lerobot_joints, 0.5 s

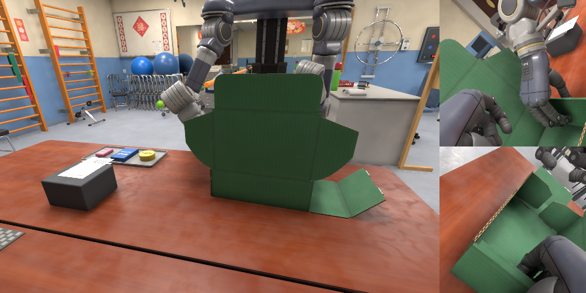R joints 32 36 -51 75 62 -87 -72, 474 -105 756, 0 0 -100, -2 100 0, 7, tips 15 36 122, 17 58 124, 4 58 124, -12 57 120, -27 58 110. L joints 24 -1 -44 118 16 -61 -24, 436 9 860, 34 -17 -93, -68 63 -37, 14, tips 17 -26 107, 17 -67 108, 7 -43 75, -10 -40 66, -21 -39 59. Torso joints 536. Base. Camera 1012 24 1052, -90 -22 -38, -24 97 -2
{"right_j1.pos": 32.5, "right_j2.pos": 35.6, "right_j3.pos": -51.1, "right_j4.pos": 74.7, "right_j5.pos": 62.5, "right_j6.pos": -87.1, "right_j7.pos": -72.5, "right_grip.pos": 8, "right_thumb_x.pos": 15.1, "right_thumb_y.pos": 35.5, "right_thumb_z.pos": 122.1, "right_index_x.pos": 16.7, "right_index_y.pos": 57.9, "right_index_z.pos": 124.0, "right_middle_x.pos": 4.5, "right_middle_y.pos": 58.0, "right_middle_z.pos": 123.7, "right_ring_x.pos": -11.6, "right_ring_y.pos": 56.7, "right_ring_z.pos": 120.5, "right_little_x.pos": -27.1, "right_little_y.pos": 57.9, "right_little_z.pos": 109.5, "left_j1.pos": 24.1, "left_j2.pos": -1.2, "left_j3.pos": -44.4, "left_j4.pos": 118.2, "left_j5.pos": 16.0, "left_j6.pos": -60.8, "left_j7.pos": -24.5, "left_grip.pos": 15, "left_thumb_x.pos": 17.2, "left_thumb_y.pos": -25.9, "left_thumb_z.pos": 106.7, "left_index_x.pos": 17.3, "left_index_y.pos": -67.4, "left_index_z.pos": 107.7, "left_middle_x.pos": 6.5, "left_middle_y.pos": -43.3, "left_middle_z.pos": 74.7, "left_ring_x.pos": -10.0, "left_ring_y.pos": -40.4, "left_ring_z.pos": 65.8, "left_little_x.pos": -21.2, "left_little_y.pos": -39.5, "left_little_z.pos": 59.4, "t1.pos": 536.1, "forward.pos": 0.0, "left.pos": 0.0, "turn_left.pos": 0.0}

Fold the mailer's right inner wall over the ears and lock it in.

{"right_j1.pos": 32.5, "right_j2.pos": 35.5, "right_j3.pos": -51.1, "right_j4.pos": 74.3, "right_j5.pos": 62.5, "right_j6.pos": -86.7, "right_j7.pos": -72.7, "right_grip.pos": 0, "right_thumb_x.pos": 17.6, "right_thumb_y.pos": 64.0, "right_thumb_z.pos": 108.4, "right_index_x.pos": 19.7, "right_index_y.pos": 36.9, "right_index_z.pos": 115.0, "right_middle_x.pos": 4.9, "right_middle_y.pos": 50.1, "right_middle_z.pos": 120.0, "right_ring_x.pos": -11.2, "right_ring_y.pos": 52.0, "right_ring_z.pos": 118.6, "right_little_x.pos": -27.2, "right_little_y.pos": 57.8, "right_little_z.pos": 109.5, "left_j1.pos": 22.2, "left_j2.pos": 0.0, "left_j3.pos": -46.1, "left_j4.pos": 118.8, "left_j5.pos": 12.3, "left_j6.pos": -62.8, "left_j7.pos": -13.1, "left_grip.pos": 14, "left_thumb_x.pos": 16.9, "left_thumb_y.pos": -26.3, "left_thumb_z.pos": 106.9, "left_index_x.pos": 17.2, "left_index_y.pos": -67.2, "left_index_z.pos": 107.7, "left_middle_x.pos": 6.4, "left_middle_y.pos": -43.2, "left_middle_z.pos": 75.4, "left_ring_x.pos": -10.0, "left_ring_y.pos": -40.2, "left_ring_z.pos": 65.4, "left_little_x.pos": -21.8, "left_little_y.pos": -39.5, "left_little_z.pos": 59.0, "t1.pos": 535.9, "forward.pos": 0.1, "left.pos": -0.1, "turn_left.pos": 0.0}
